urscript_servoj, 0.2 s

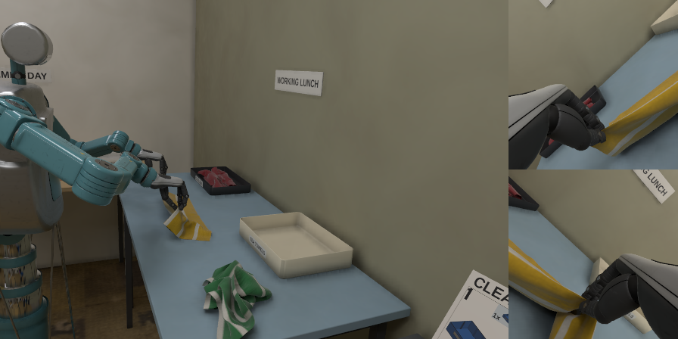R joints 66 45 -86 122 7 -77 86, 513 -155 102, 34 0 -94, 94 0 34, 0, tips 16 33 124, 22 46 124, 7 47 125. L joints 25 41 -33 123 6 -71 49, 513 224 102, 34 0 -94, -94 -1 -34, 0, tips 14 -36 125, 20 -49 125, 5 -50 125. Torso joints 344. Base. Camera 248 -1395 551, 38 89 -24, 92 -38 5
servoj([1.1569, 0.7854, -1.5055, 2.1209, 0.1139, -1.3428, 1.5001]) # right
rq_move(255) # right
set_thumb([0.016, 0.033, 0.124]) # right
set_index([0.022, 0.046, 0.124]) # right
set_middle([0.007, 0.047, 0.125]) # right
servoj([0.4281, 0.7150, -0.5834, 2.1536, 0.0964, -1.2329, 0.8605]) # left
rq_move(255) # left
set_thumb([0.014, -0.036, 0.125]) # left
set_index([0.020, -0.049, 0.125]) # left
set_middle([0.005, -0.050, 0.125]) # left
set_torso([0.344])
set_base([0.000, 0.000, 0.0000])

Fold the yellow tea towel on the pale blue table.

servoj([1.1154, 0.7714, -1.5607, 2.1411, 0.0180, -1.3722, 1.5625]) # right
set_thumb([0.018, 0.060, 0.114]) # right
set_index([0.019, 0.031, 0.116]) # right
set_middle([0.005, 0.039, 0.121]) # right
servoj([0.3216, 0.7481, -0.5739, 2.1807, 0.0198, -1.1623, 0.9068]) # left
rq_move(254) # left
set_thumb([0.018, -0.065, 0.113]) # left
set_index([0.019, -0.031, 0.117]) # left
set_middle([0.005, -0.042, 0.120]) # left
